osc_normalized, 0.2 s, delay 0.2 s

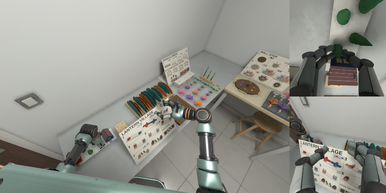R 507 -30 342, 35 85 -39, 92 -38 0, 50, tips 0 -34 146, 12 33 146, -12 33 147. L 345 365 63, 2 6 -100, 57 82 7, 18, tips 0 18 145, 12 -17 146, -12 -15 147. Base. Camera 129 11 895, 64 8 -77, 13 -99 0

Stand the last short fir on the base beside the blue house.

[0.000, 0.000, 0.000, 0.000, 0.000, 0.000, 0.21, 0.000, 0.000, 0.000, 0.000, 0.000, 0.000, 0.000, 0.000, 0.000, -0.001, 0.002, -0.015, 0.000, 0.000, 0.000, 0.96, 0.000, 0.000, 0.000, 0.000, 0.000, 0.000, 0.000, 0.000, 0.000, 0.000, 0.000, 0.000]
